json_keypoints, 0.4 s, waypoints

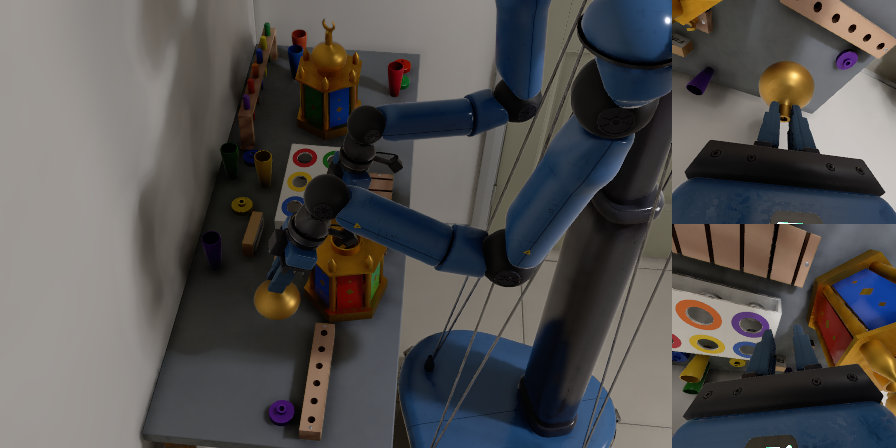R 392 -173 112, 24 3 -97, -18 98 -1, 27. L 548 82 213, 41 -2 -91, 5 100 0, 16. Base. Camera 592 1054 1404, -11 -67 -73, -99 16 0
{"right": {"points": [363.5, -177.0, 228.8, 396.5, -196.2, 112.6, 388.1, -149.6, 112.1]}, "left": {"points": [498.3, 84.9, 322.6, 548.6, 100.5, 213.3, 546.9, 64.2, 213.3]}, "base": [0.0, 0.0, 0.000]}

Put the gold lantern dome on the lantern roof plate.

{"right": {"points": [363.3, -177.2, 228.9, 396.3, -196.3, 112.7, 387.9, -149.8, 112.2]}, "left": {"points": [389.2, -12.7, 390.6, 440.0, -5.2, 281.7, 439.0, -25.4, 281.7]}, "base": [0.1, 0.0, 0.000]}
